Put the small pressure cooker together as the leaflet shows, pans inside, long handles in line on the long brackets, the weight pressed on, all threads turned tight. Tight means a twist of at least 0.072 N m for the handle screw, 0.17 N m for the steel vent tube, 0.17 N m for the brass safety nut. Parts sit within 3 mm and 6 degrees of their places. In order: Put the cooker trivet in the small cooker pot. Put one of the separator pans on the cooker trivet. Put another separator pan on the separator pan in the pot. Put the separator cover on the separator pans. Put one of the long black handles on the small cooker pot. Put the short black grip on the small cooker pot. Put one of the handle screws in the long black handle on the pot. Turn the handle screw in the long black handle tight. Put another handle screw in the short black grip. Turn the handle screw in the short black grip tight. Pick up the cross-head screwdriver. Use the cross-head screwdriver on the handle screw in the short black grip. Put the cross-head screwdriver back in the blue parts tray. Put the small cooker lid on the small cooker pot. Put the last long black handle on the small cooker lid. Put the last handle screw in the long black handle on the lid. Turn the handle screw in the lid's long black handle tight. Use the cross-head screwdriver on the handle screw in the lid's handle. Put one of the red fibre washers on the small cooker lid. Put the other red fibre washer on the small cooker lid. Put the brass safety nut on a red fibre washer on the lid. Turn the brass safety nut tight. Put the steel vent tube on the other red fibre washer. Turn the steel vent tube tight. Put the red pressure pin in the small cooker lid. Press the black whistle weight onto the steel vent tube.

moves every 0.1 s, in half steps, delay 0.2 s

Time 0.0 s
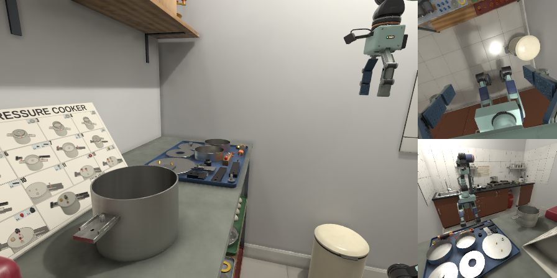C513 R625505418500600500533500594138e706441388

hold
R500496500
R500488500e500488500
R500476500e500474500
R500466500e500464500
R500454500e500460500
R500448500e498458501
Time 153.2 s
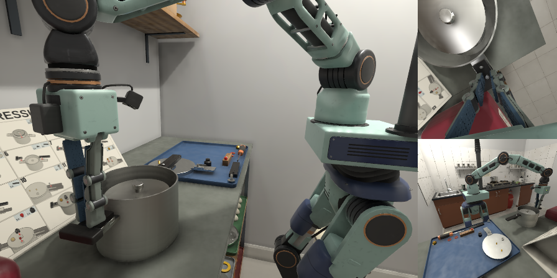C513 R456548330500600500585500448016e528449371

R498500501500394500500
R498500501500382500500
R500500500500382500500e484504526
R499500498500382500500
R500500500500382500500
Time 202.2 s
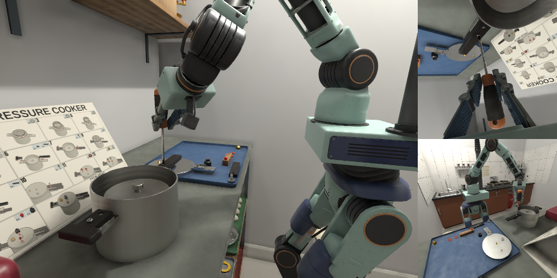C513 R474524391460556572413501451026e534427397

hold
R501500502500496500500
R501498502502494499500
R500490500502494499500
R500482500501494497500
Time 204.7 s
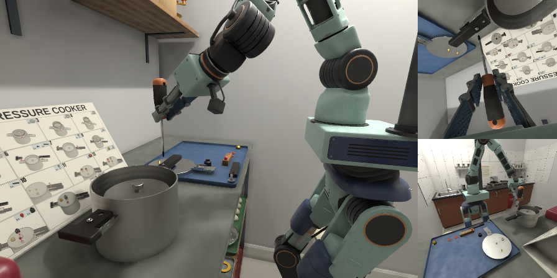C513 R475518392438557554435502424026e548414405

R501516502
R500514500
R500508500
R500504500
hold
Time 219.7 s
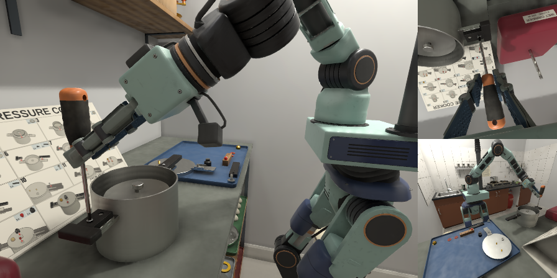C513 R459523329422559521475502403026e534432383

R499502498500524500500
R499502498500524500500
R500502500500522500500
R500502500500514500500
hold
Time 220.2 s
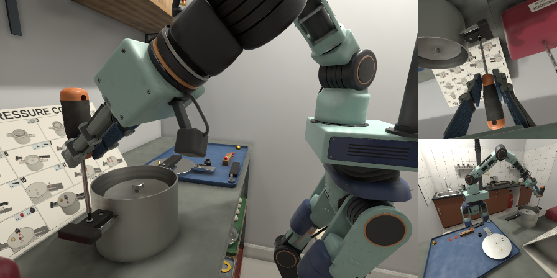C513 R459523329429559537454501411026e532439375

R501502502
hold
hold
R501502502502498499500
R501498502502494499500
R501490502502494499500
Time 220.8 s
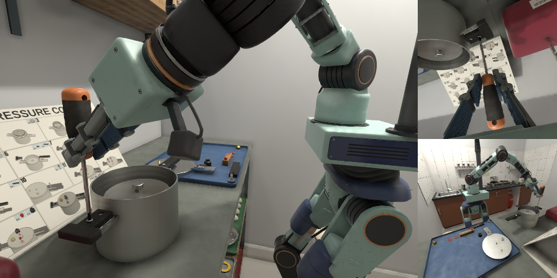C513 R459523329429559538453501412026e532440374

R500482500502494499500e499492513
R500480500
R498484501
hold
R501496497
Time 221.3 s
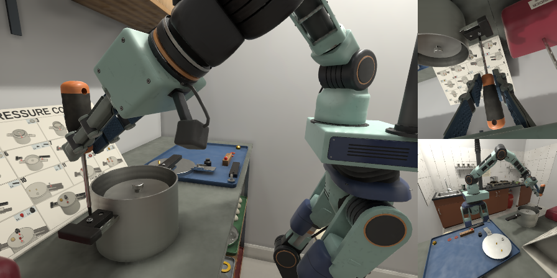C513 R459520329428559536457502410026e533437377

hold
R500498500
hold
hold
R501488502
R504476509499504498500
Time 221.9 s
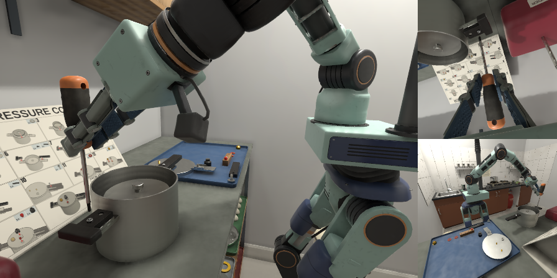C513 R459519329427559535457502410026e533437377

R515472543495512489500
R524478581492518481500
R531486600488522479500
R535492607486524476500e514454583
R537498606486524476500e517460583
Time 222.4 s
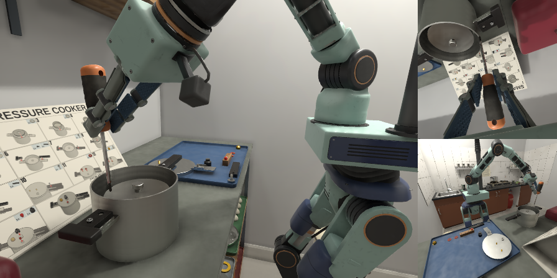C513 R465514347441571539445501416026e536427389

R537500606485526479500e524462581
R537502606484526480500
R539504609484524480500
R540508606484524480500
R539514602482524481500
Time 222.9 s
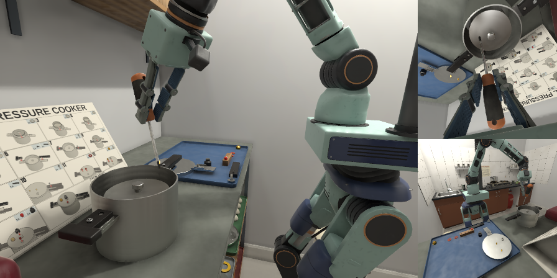C513 R475514373463585538430501429026e544416411

R536526601481522484500
R538534600483522485500e536486563
R538542597483522485500
R538548593482520488500
R541550594482520488500
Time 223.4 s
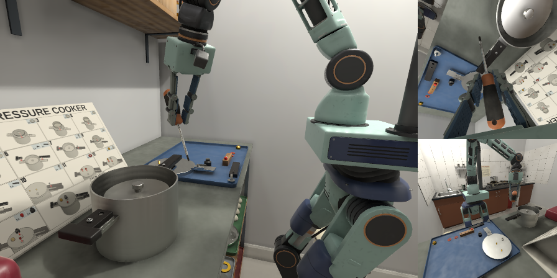C513 R485522400483595528417502445026e555411428

R541546594482520488500
R541542594482520491500
R543536594480520492500
R547532596480520492500
R546528597480520492500e539518573
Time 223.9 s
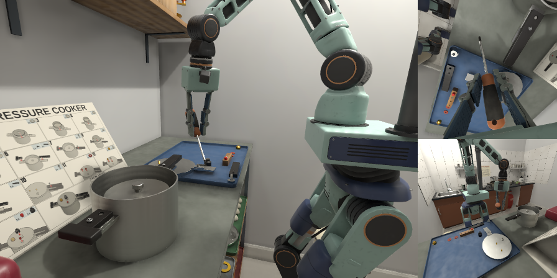C513 R497535426496599511408501461026e563411443

R546526597480522492500
R550526599478522493500
R550526597479520495500
R551528594479520495500
R552528593479522498500
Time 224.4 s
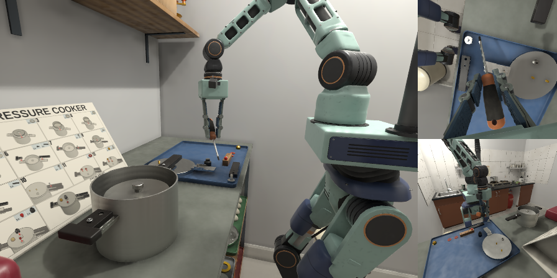C513 R511542453503599490402501480026e576418463

R553528594479522498500
R554528592479520498500
R553530590480520499500
R553530587478522500500
R555528586478520500500
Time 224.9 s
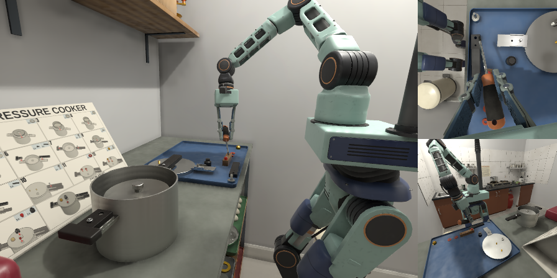C513 R525550478500595469400501500026e591431481

R553528583480520502500e554568546
R553530583481520504500
R549530578482520503500
R545530571484518501500
R528530544490510502500
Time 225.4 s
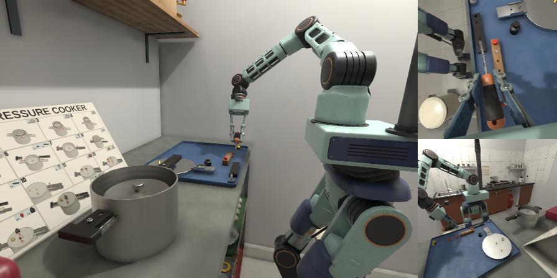C513 R540558501490586451402500520026e605449493

R513528518497504502500
R503516505
R500506500
R499502498
hold
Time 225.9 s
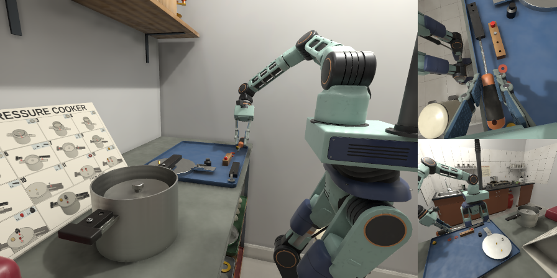C513 R544564507486584447403500525026e608457496

R500500500
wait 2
R500506500497500499500
R499516503
R499528503
R499534503
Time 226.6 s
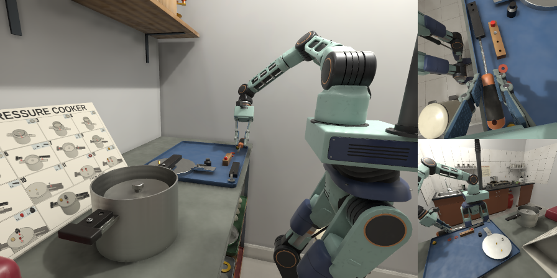C513 R544565507487583446403500525026e607459497

R500530500
R500520500
R500510500
R500504500
hold
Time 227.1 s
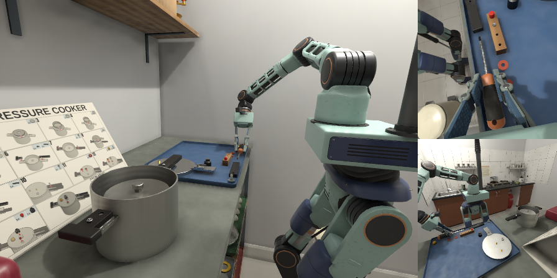C513 R543572507487583446403500525026e606463499

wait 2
R501502502
R501504502
R500506500
R500506500
R500508500
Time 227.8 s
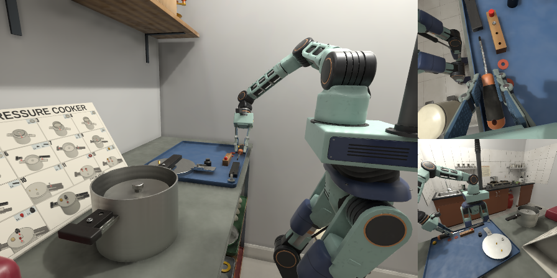C513 R543573507487583446403500525026e606464499

R500508500
R500498500
hold
hold
hold
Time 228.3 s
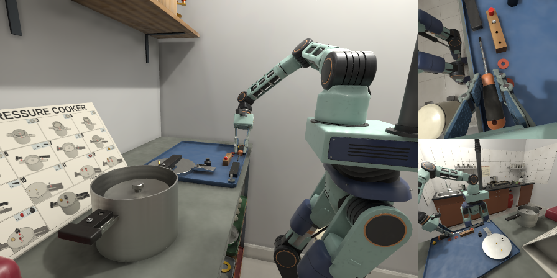C513 R543574507487583446403500525026e606464499

hold
hold
R501500502500500500510
R501500502500498500509
hold
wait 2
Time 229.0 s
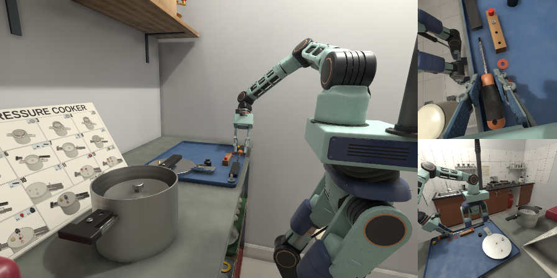C513 R543574507487583446403500524035e605464499

hold
R501490502
R499476503502500499483
R498456504
R487444499503500501500
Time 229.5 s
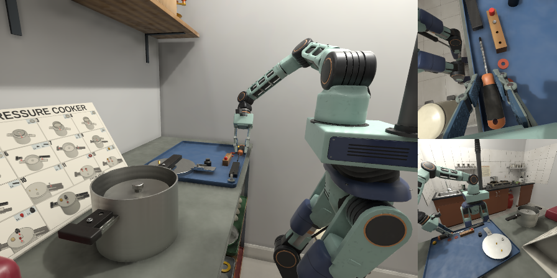C513 R544572508487583446403500524034e606462498

R454456476509502499500
R420476448517502496500
R406492434520500494500
R403496434520500494500
R403496434519502496500
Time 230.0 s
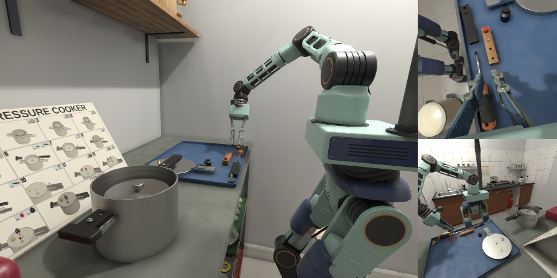C513 R531562501489588455403500525018e597449493

R402496432519502496500
R404496432521500495500
R402496432521500495500
R403496434521502495500
R403496434521502495500
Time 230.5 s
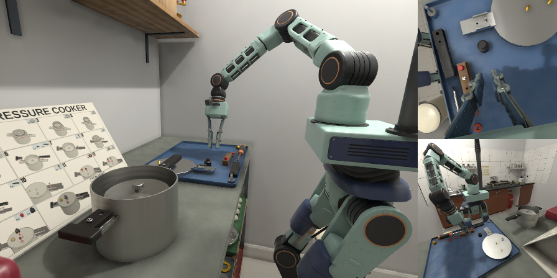C513 R505562482494596472403501525018e572439483

R403496434521500495500e406492438
R404496432521500495500
R409496436519500496500
R417498441518500497500
R442506458513502498500
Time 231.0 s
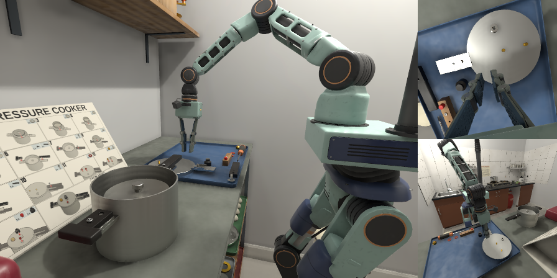C513 R478560464499600492403501526018e546438466

R469514480507502500500
R489512495503500501500
hold
R499502498
hold
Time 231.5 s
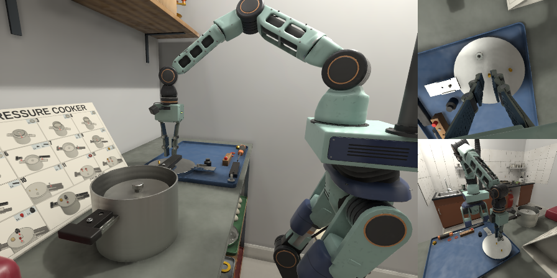C513 R467563457501600500404501527018e537441458

hold
hold
R503504515
R505512525
R504528519
R499540506500498500500
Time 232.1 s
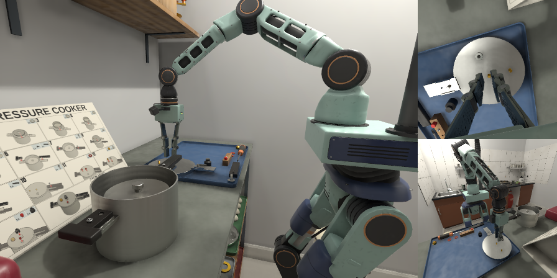C513 R467563459500600500404500527018e537442460

R500538500
R500526500
R500512500
R500504500
hold
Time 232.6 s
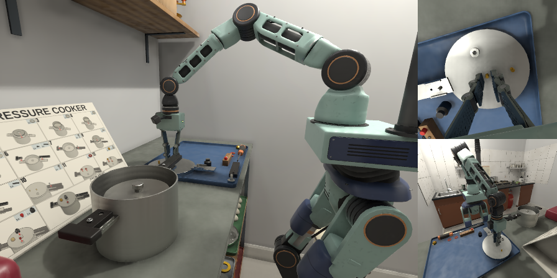C513 R467572460500600500403500526018e535447461

R502502499500500500482
hold
R500500500
hold
hold
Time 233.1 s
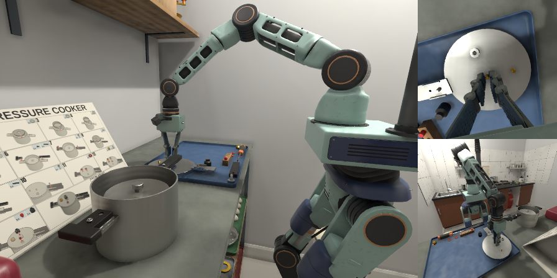C513 R468572460500600500403500526007e535447461

hold
R500488500
R500474500
R498450494500498500500
R500430486500494500500
R500416468500484500500
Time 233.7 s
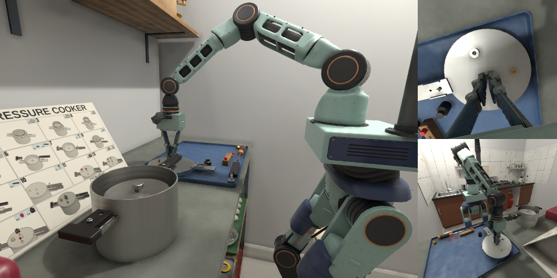C513 R468569460500600500403500526007e536444460

R502412454499476498500
R501412448499474498500
R501416441499472498500e519464482
R501434428499464498500
R502452416499458498500
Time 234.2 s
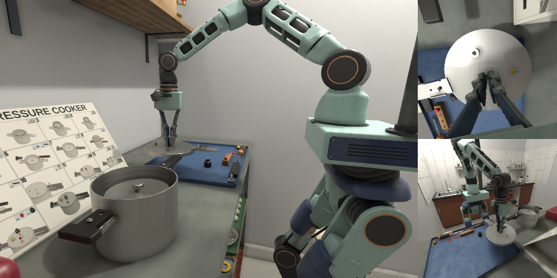C513 R468544447500600500400500504007e543431455

R502470404501452497500
R502480401501450497500
R501488400499450498500
R502490401500450500500
R504490400500450500500
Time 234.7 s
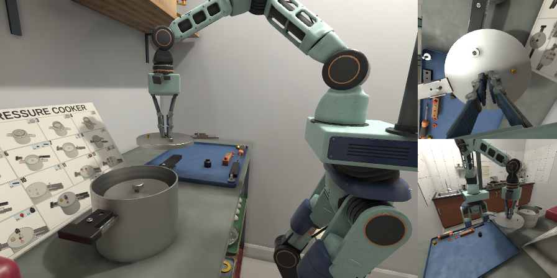C513 R468537425502600501406502465007e541428447

R504490400499450498500
R502492401499452498500
R500494402500452500500e470518467
R502494401502450499500e469520466
R504492400500450500500e469520458
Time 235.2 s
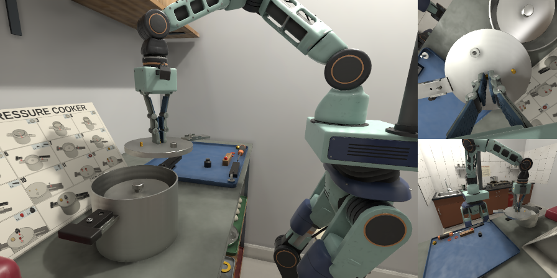C513 R468535398502600502433502426007e534430438

R504492404500452500500
R502494416500458500500
R501504441500472500500
R502512467500484500500
R502510492
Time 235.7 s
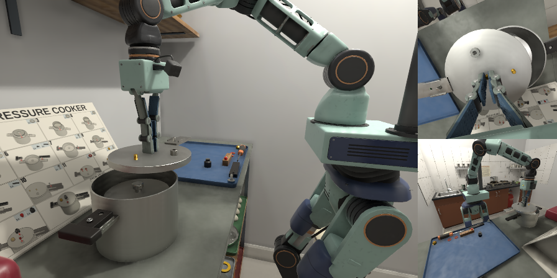C513 R469534372501600503472504404007e526436427

hold
R501498502500500500500
R500498500
hold
hold
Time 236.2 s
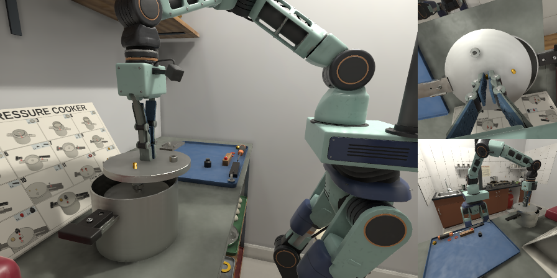C513 R469536370501600503476503403007e526437426

R495500493
R491502484
R485506474502500499500
R481510469
R483510473
R489504484501498502500
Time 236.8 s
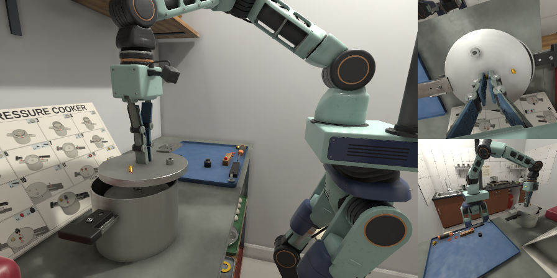C513 R466538365502600504476504403007e522441421

R494500492
hold
hold
hold
hold
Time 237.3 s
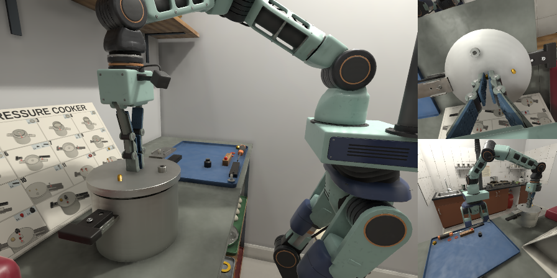C513 R464539363501600504477504403007e521442419

hold
R500500500502500499500
R501506497
R501508497
R500508500
R501508502
R501508502
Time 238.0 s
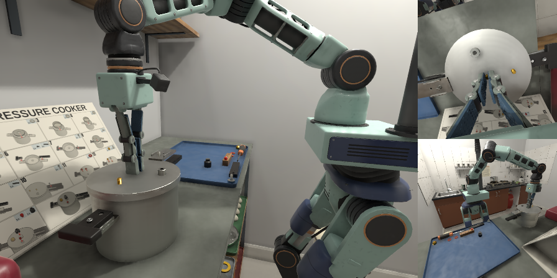C513 R464541362501600504477505403007e520443418

R500508500
R500508500
hold
R500498500
hold
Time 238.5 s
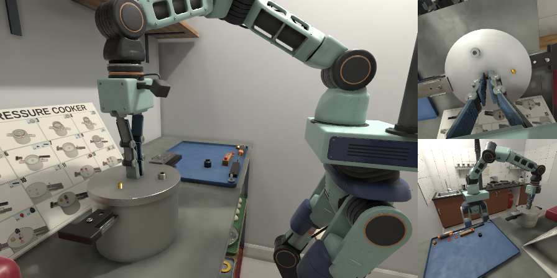C513 R464543362501600504477505403007e520444418

hold
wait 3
R500500500500500500511
hold
hold
hold
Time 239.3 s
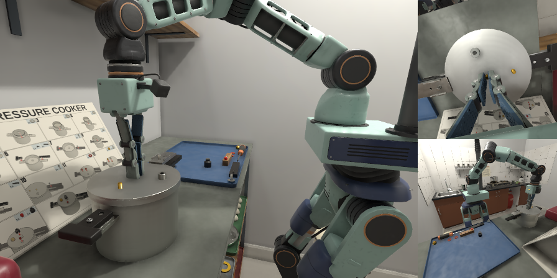C513 R464543362501600504477504403014e520444418

hold
hold
R500488500
R502476503500506500518
R515466521500532500500
R530464543500560500500
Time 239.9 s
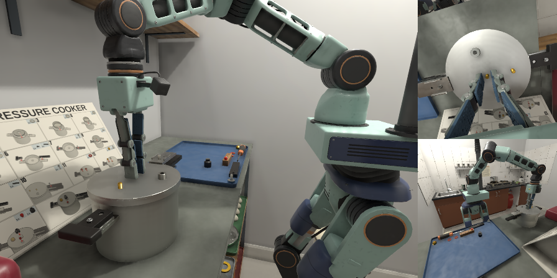C513 R464541363501600504475505403020e521443418

R543472558498584501500
R548488566499596498500
R549496571499602498500
R548496569499602498500
R551498570499604498500
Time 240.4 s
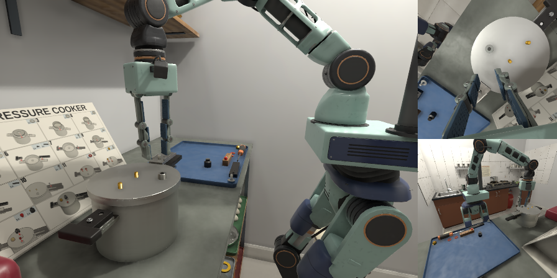C513 R475535378503600501414503449036e534427426

R551502570500604500500
R550512572502604499500
R550520572501602497500e547468504
R549526571501604497500e541474503
R550528572502604499500
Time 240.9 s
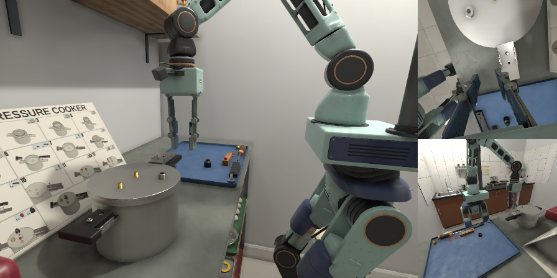C513 R489538398502600498410503544036e550414428

R550530572502604499500
R549530571502602499500
R549530571502602499500
R552532571502604499500
R550530572502604499500
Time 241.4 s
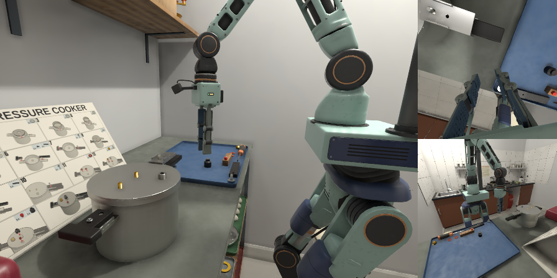C513 R503546417500600497488502599036e559409427

R550530572502604499500
R550530572502604499500
R550530572501602497500
R550532572502604496500
R549532571502602496500
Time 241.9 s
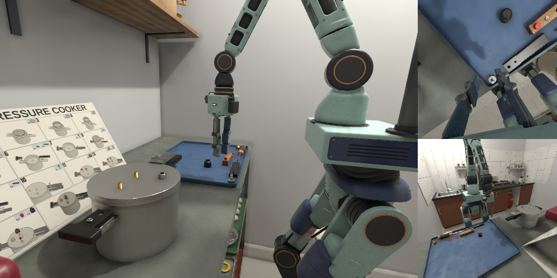C513 R517554437499600498578502563036e560408428

R550530568502598499500
R547528565502590499500
R531526544502562499500
R517524525502534499500
R506516508502514499500
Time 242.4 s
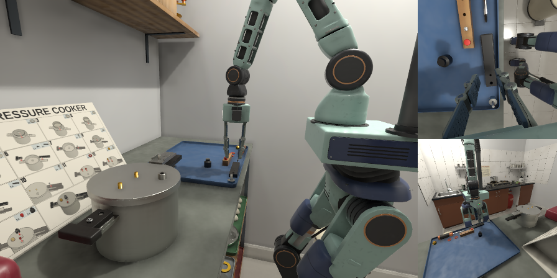C513 R529562454499600499599501483036e556412434

R501508502
hold
R500500500500498500500
hold
hold
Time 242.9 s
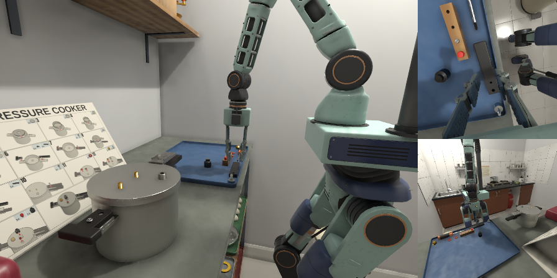C513 R530565455500600500597500477036e554413435

R494506502
R488512504
R485520506
R483524507
R489522505
